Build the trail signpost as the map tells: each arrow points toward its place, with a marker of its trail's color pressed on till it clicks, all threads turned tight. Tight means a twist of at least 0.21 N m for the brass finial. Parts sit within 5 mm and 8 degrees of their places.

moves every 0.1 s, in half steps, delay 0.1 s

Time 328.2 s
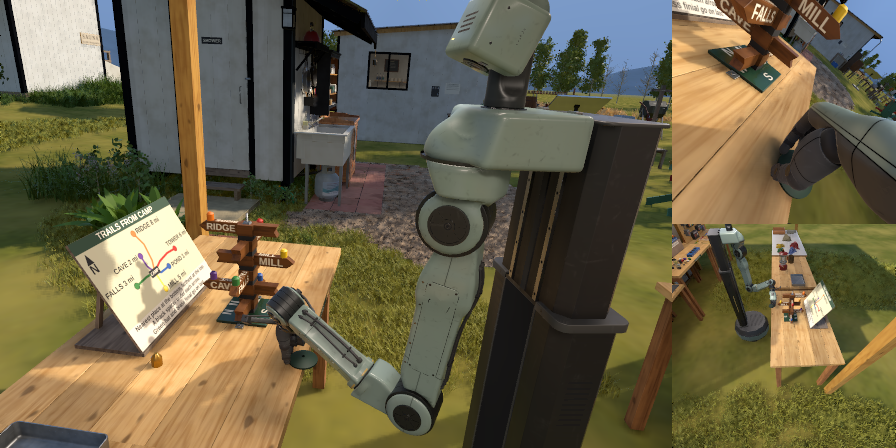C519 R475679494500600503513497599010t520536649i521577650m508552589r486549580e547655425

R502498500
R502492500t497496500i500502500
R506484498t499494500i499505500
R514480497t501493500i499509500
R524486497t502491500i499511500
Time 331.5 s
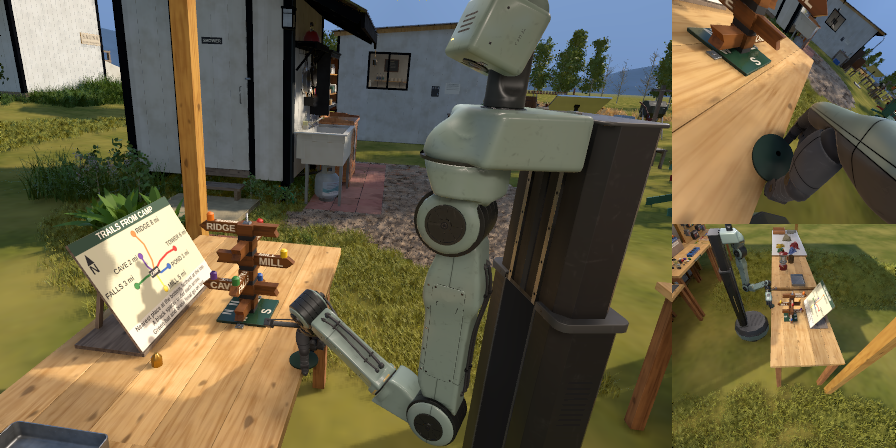C519 R489681493501600501512499599047t519510649i519601650m508552589r486549580e557655419

Rt500506500i501494500
Rt500506500i501493500m500500496r500500496
Rt500507500m500500496r500500497
Rr500500497
R500496500t501509500i501491500m500500496r500501497
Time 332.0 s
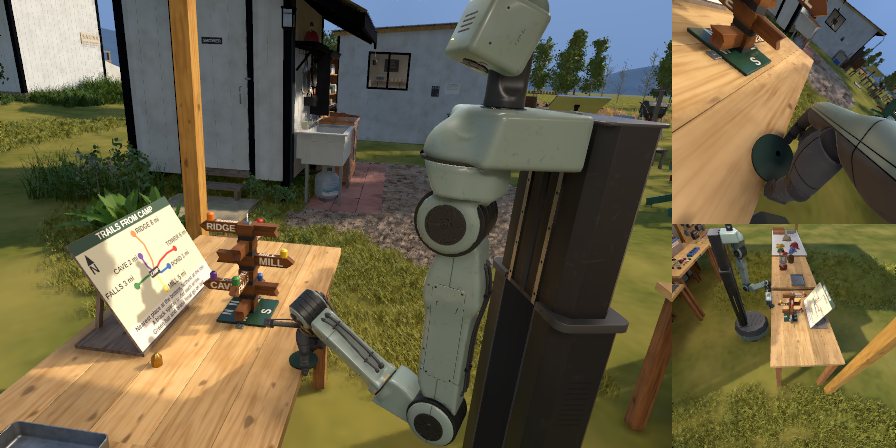C519 R489681493501600501512499599047t519510649i520600650m508552584r486549575e557655419

R500488500t501510499m501500496r500501497
R502480500r500501497
R502474500i500490499m500500497r500501497
R500476500
Rt500509500m500501498r500501498
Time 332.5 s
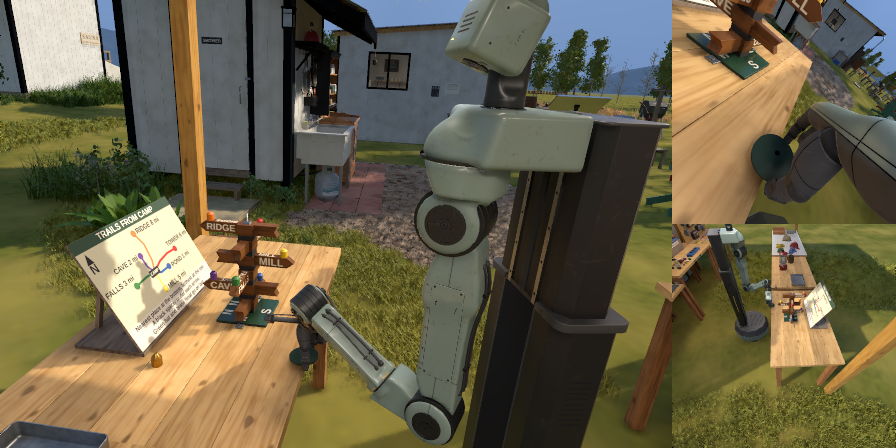C519 R489677493500600501512499599046t520511649i520600650m508552578r486550570e556655420

hold
hold
R500494500
R500484500e500486500
R500470500e500470500
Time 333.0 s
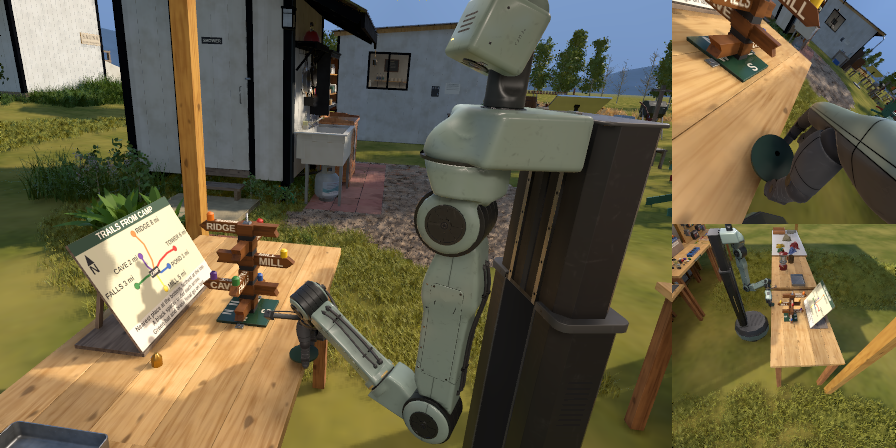C519 R489676493501600501512499599047t519510649i519599650m508553577r486551568e555655420

R500460500e500460500
R500450500e496458502
R500450500e496458502
R500456500e498460502
R500460500e500460500
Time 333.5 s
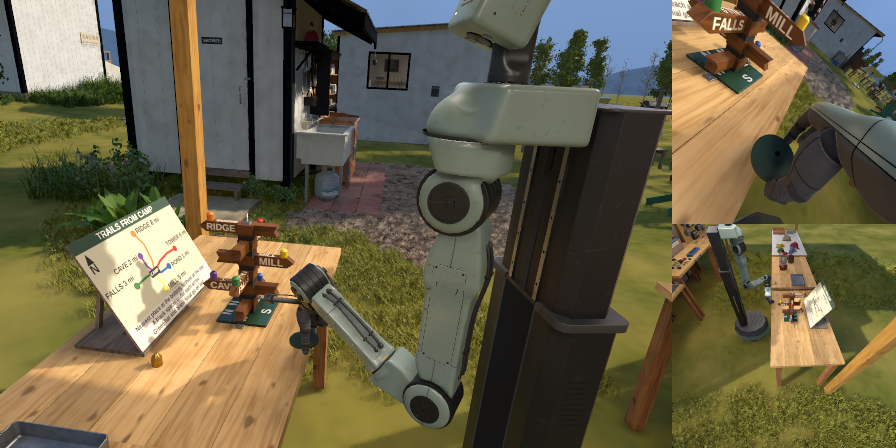C519 R489664493500600501512499599047t519510649i519599650m508553577r486551568e555645420

R500460500e500460500
R500462500e500460500
R500462500e500460500
R500462500e502460498
R500470500e504460496
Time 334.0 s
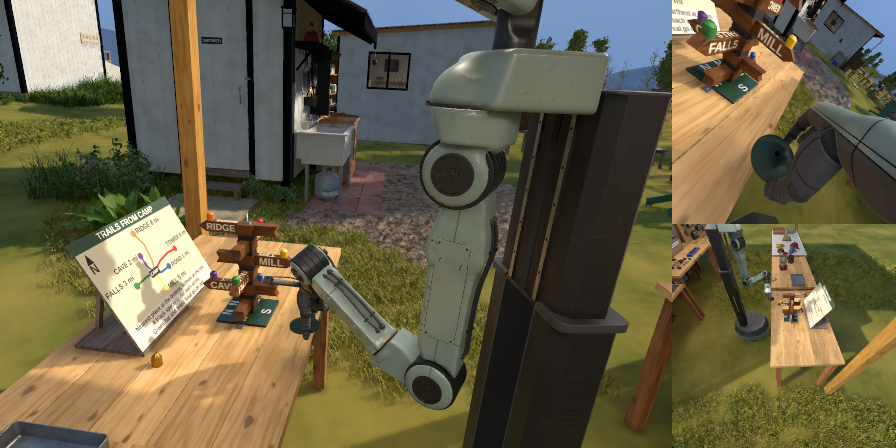C519 R489653493501600501512499599047t519510649i519599650m508553577r486551568e555634421

R500482500e506470496
hold
R500498500500500502500
hold
hold
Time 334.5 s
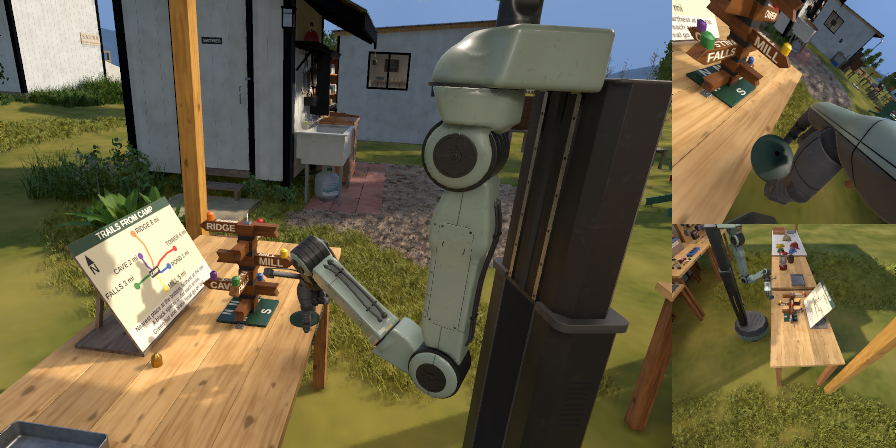C519 R489649493500600501512499599047t519510649i519599650m508553577r486551568e555628420

hold
R497488510
R493474524
R490462540
R489452549
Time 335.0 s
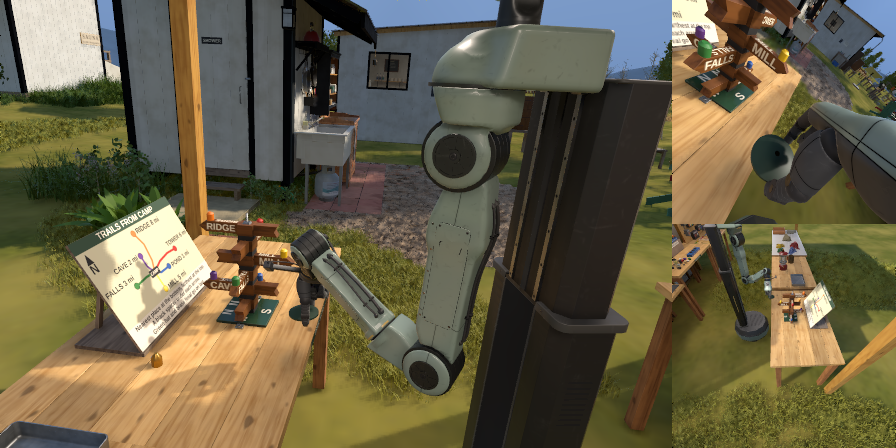C519 R488645497500600501512499599047t519510649i519599650m508553577r486551568e553628422

R489438559500494502500
R490428566500488504500
R494422568500484504500
R496422566500480506500
R496422566502478508500
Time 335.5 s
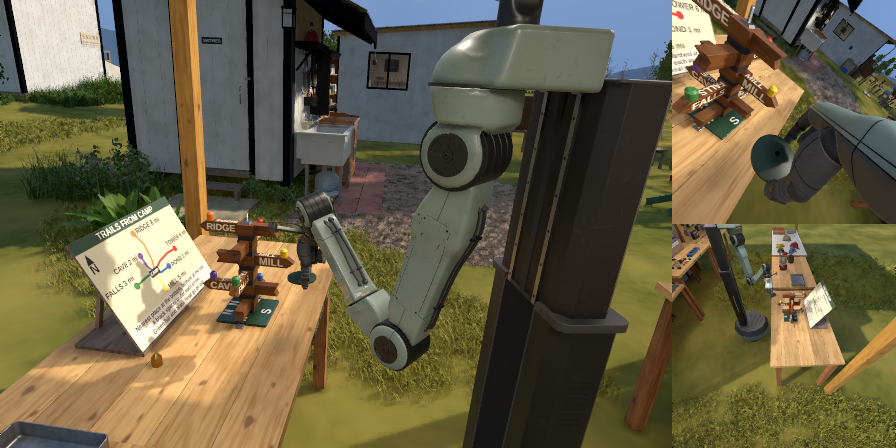C519 R485626514497600500502500600047t519510649i519599650m508553577r486551568e538625436

R494424568502480506500
R484426567500484504500t499510500m500501499r500501499
R472430567500490504500
R456438566502498502500
R442444563502506498500
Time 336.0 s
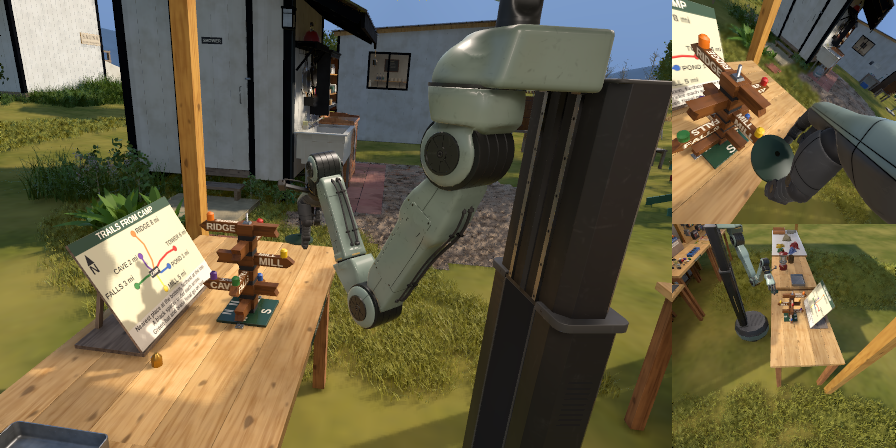C519 R480606533492600499487500599047t518510649i519599650m508554576r486552567e526617458

R431452558500514496500
R425460554500518496500
R427470546502520494500
R434476538502520494500
R442482529502518496500
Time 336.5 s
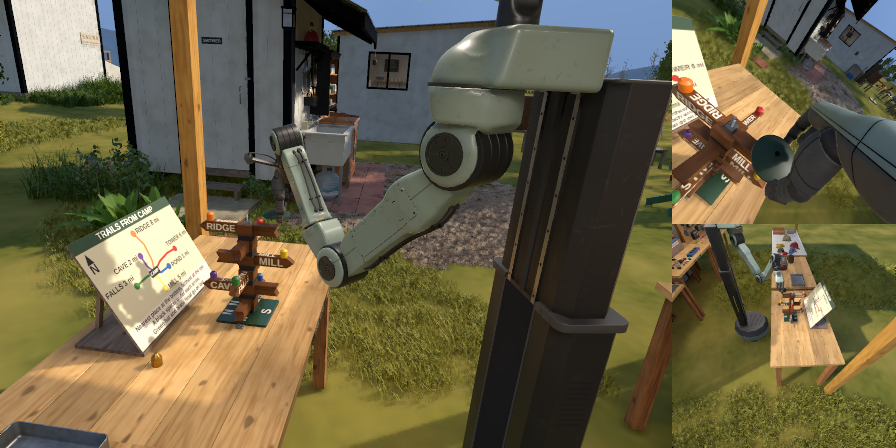C519 R462595549497600499502501600047t518510649i519599650m508554576r486552567e508601473

R451488521502516496500
R465494514502512496500
R477494509502508498500
R490496505
hold
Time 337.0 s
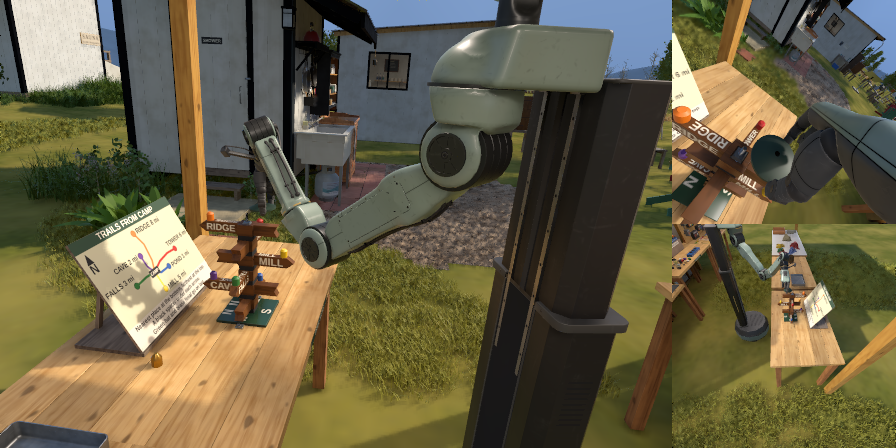C519 R452592554500600500513500599047t518511649i519599650m508554576r486552567e498591477

Rt501510500i501491500
hold
hold
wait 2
R486504499500500502500
R470506496500500506500
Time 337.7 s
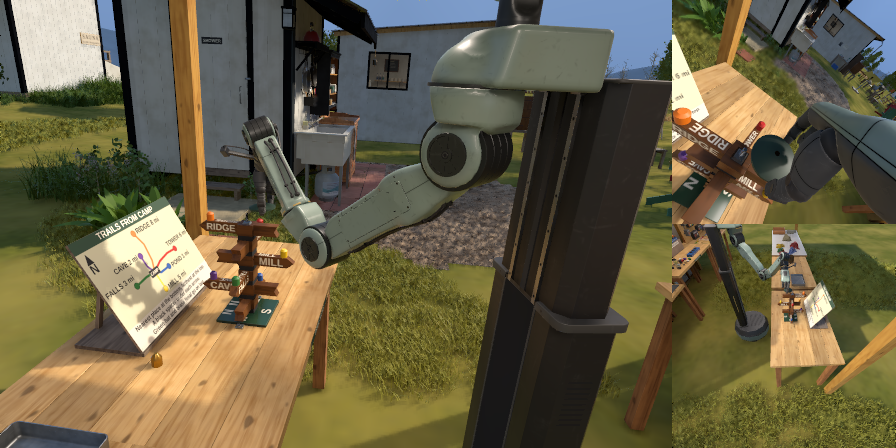C519 R451592554500600500513500599047t518511649i519599650m508554576r486552567e498591477

R464506496500500506500
R468506498502500504500
R472504498502500504500
R476502497502500506500
R482506499
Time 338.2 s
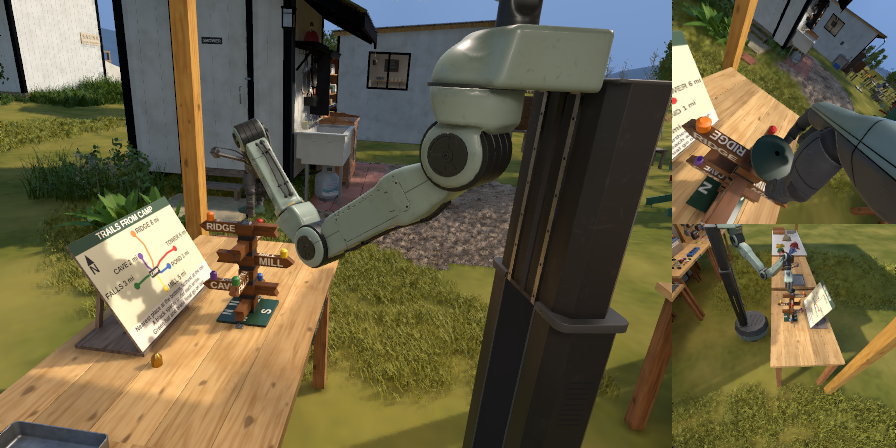C519 R443594553496600500513500599047t518511649i519599650m508554576r486552567e495589476

R488510499
R494510500500500502500
R498510500
R502510500
hold
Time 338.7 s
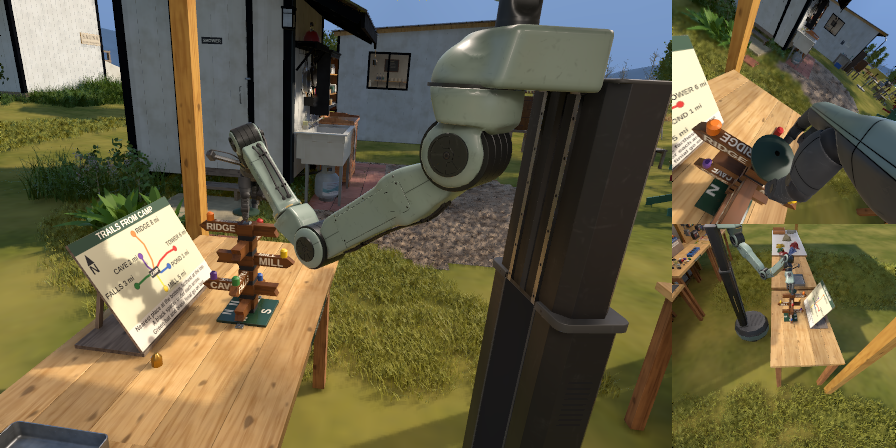C519 R439596553493600501513500599047t518511649i519599650m508554576r486552567e495590475

R500506500
hold
hold
Rt502509500
R498500500
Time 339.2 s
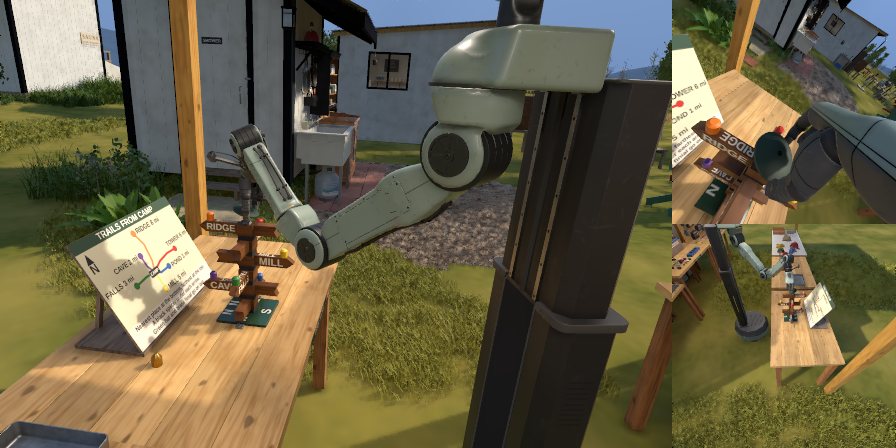C519 R440597553493600501513500599046t518511649i519599650m508554576r486552567e495590475

R500488500
R504478500
R520474501500500496500
R538478502498500494500
R544486502498500494500
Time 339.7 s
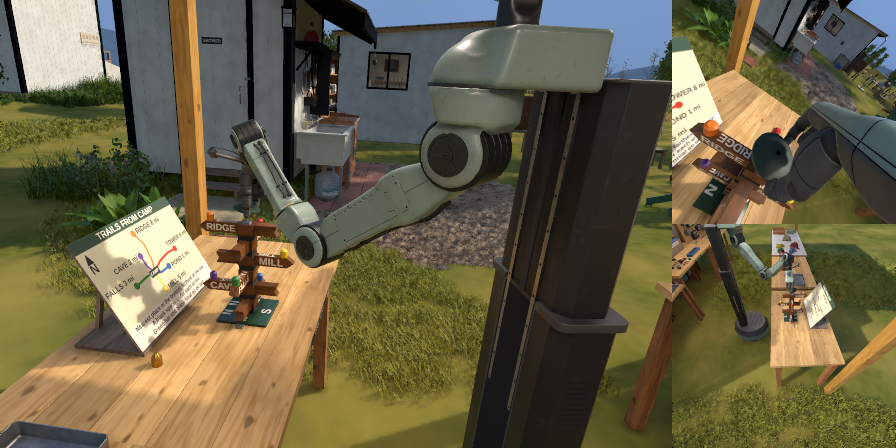C519 R442594553495600501513500599046t519511649i519599650m508554576r486552567e495589476

R540496502498500492500
R530500502
R518500501
R508500498500500498500
hold
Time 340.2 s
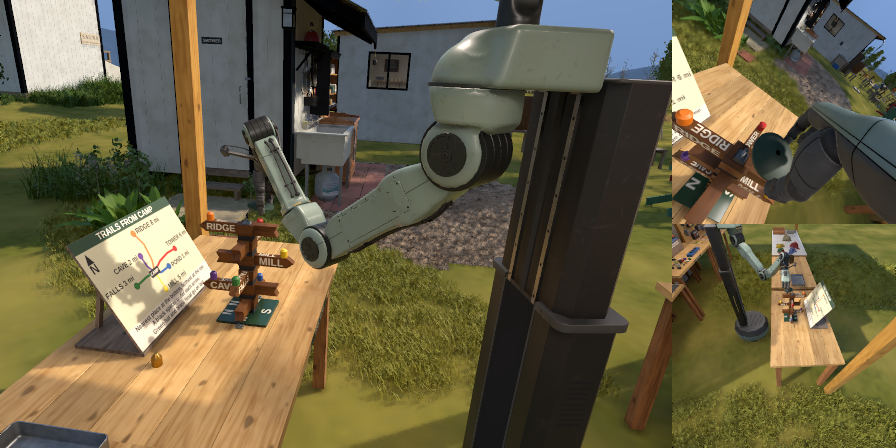C519 R451592554499600500513500599046t519511649i519599650m508554576r486552567e498591477

R500500500
hold
hold
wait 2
R484502497500500496500
R468504498500500494500
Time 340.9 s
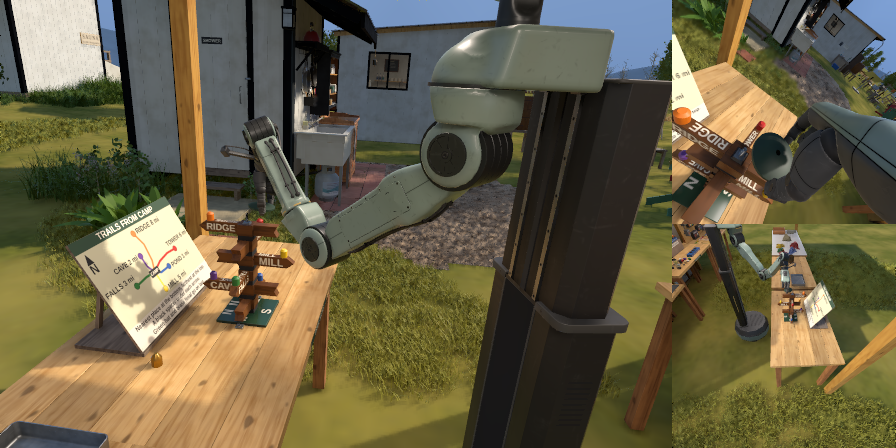C519 R452592554500600500513500599046t519511649i519599650m508554576r486552567e498591477

R462506498500500494500
R466504498500500494500
R470504498500500494500
R476504499500500494500
R482506499
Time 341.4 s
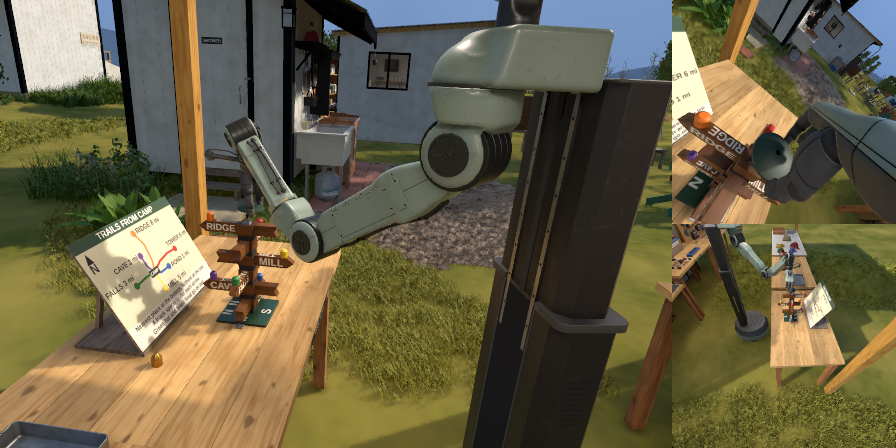C519 R443594553506600500513499599046t519511649i519599650m508554576r486552567e492586476

R486510497500500498500
R494510498
R498510500
R502508500
R502506500t499509499
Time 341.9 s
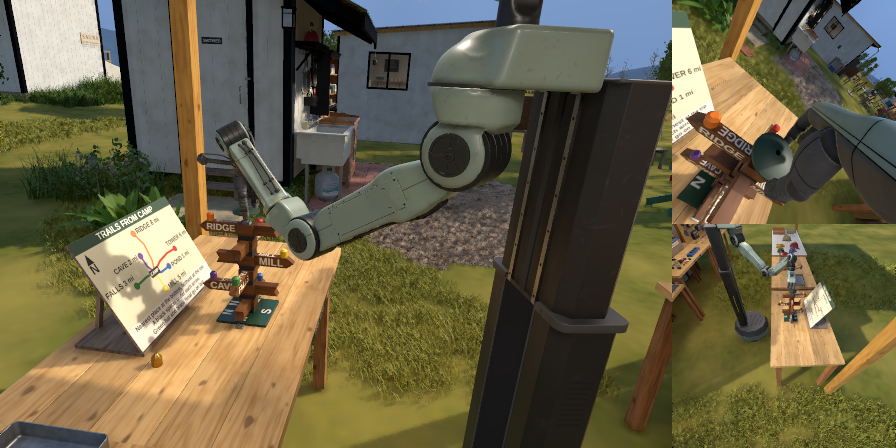C519 R440596553509600500513499599046t519511649i519599650m508554576r486552567e490585475

hold
hold
hold
R500510500
R500520500
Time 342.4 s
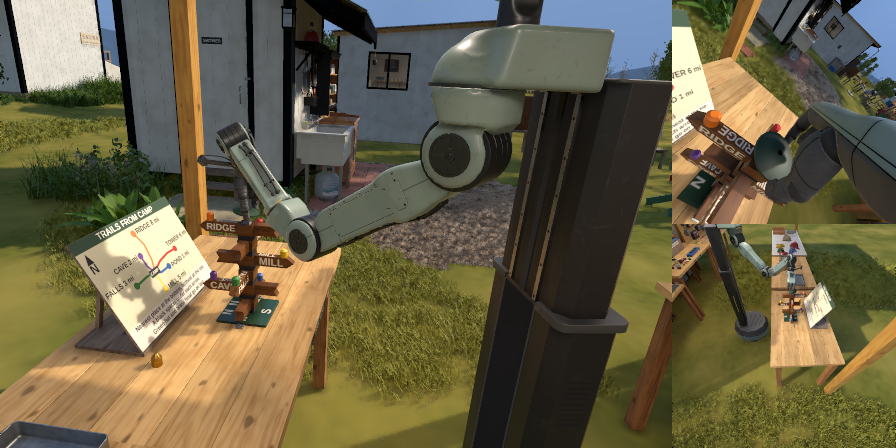C519 R440597553509600500513499599046t518512648i519599650m508554576r486552567e491585475

R500524500
R500522500t502511500i501489499
R498516500
R498510500
R498506500
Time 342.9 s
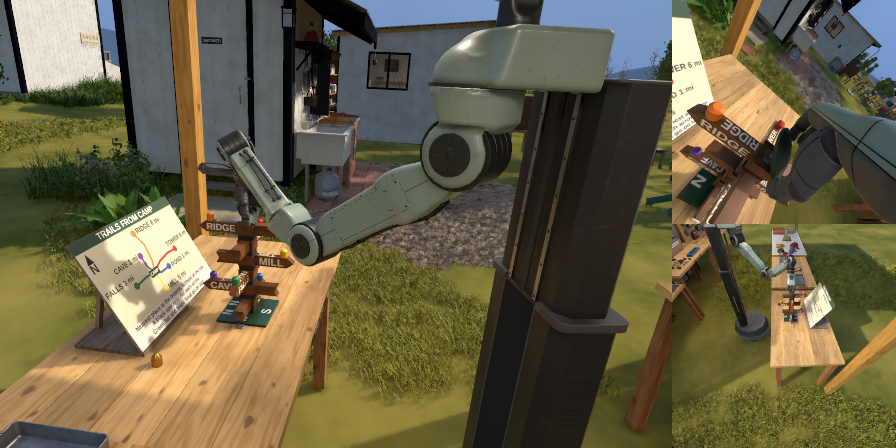C519 R440602553509600500513499599042t518514648i519595650m508554576r486552567e492588474

Rt502511499i501491499
hold
hold
R500498500t500505500i500496500
Rt499500500i500501500
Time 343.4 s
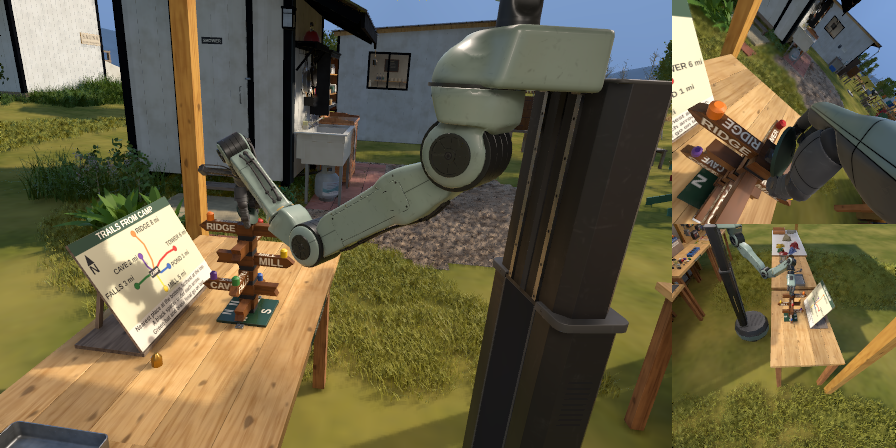C519 R440603553509600500513499599037t519517648i520592649m508554576r486552567e492588474

R500496500t500499500
Rt500499500i500501500
Ri500501500
R498496500t500499500
R496486498500496500500t500495500i500505500m500500501r500500501
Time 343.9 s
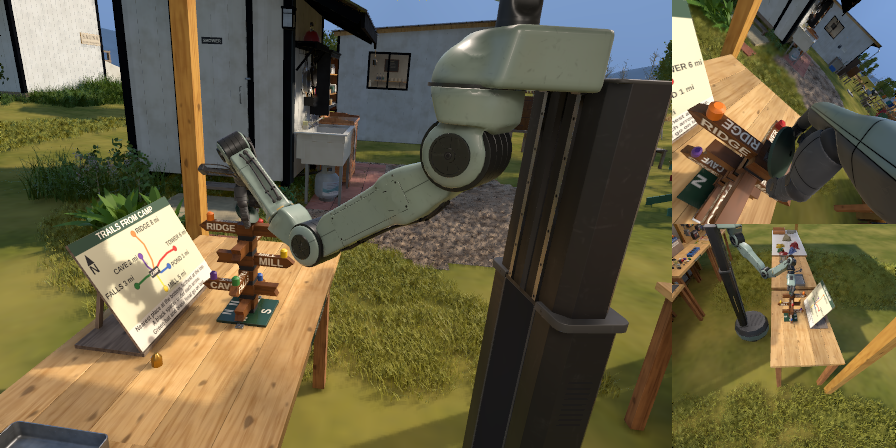C519 R440603553509600500513499599041t518514649i519594649m508554576r486552567e492588474

R494474494500490500500t501491500i500510501m500499506r500498505
R489470487500484502500t501488500i500512501m500499507r500499506
R483474483500478502500t501493500i500509500m500500507r500499506
R479478479500470502500t500499500i500504500m499500507r500499506
R475478475500466502500t501503500i501500500m499499507r500498507
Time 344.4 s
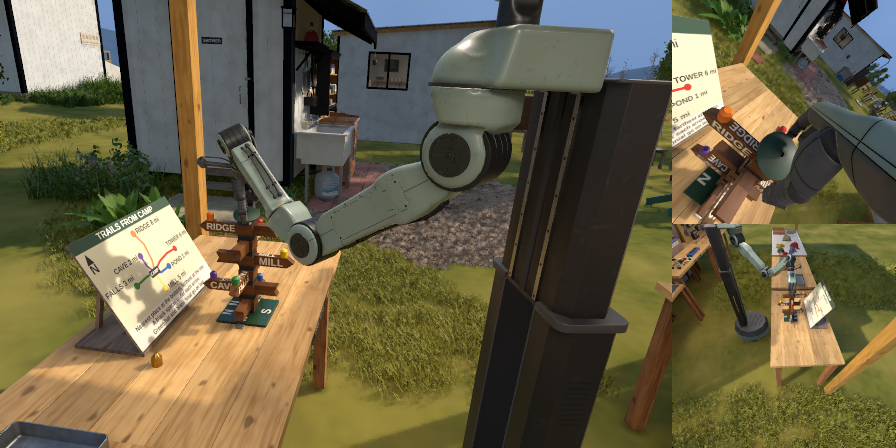C519 R437597551508600501501499600060t519503649i519610650m508553583r486551573e491587474

R475480473500464502500t500507500i500497501
R474486471500464502500t500509500i500496501
R476494471500464502500t500511500
R476498471500464502500t500511500i500499500
R474504469500464502500t500510500
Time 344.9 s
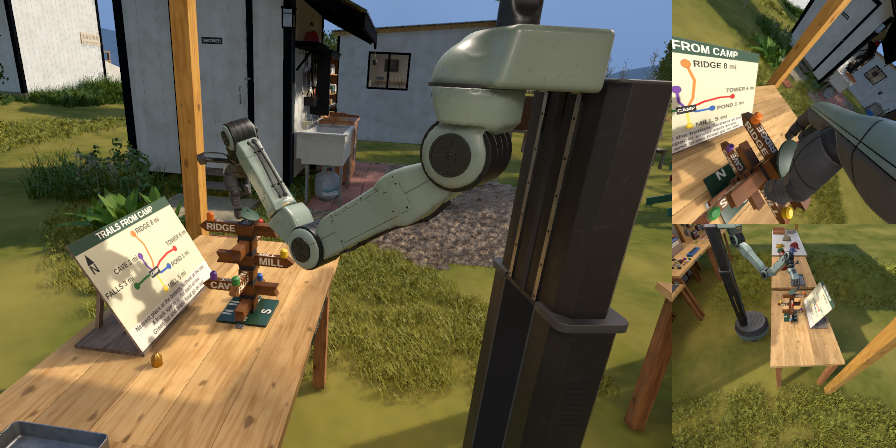C519 R430593544506600503467499594051t519512649i519611650m507552589r486549580e492590472

R470512464498464502500t500509500
R470520458498464502500t500497500i500498500
R468526454500464504500t500499500i500493501m500500499r500500499
R467538450498466504500t500498500i500498500m501500500r501500500
R467546448498466502500t500502500i500497500
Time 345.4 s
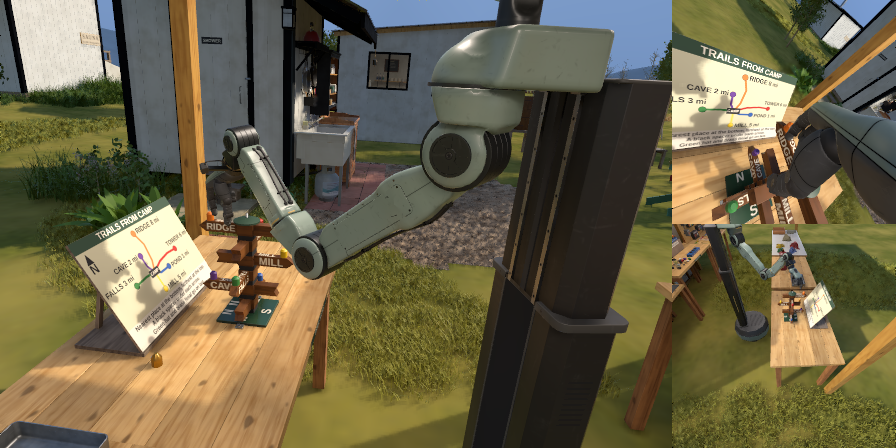C519 R422597533503600505436498577043t519519649i519609650m507552589r486549580e495594469

R465556442498464502500t500503500i500495500m500500501
R463564438498464502500i500491500
R465568440500466502500t500502500i500489500r499500500
R469570444500466502500t500502500i500489500
R469572448498464502500t500502500i500489500
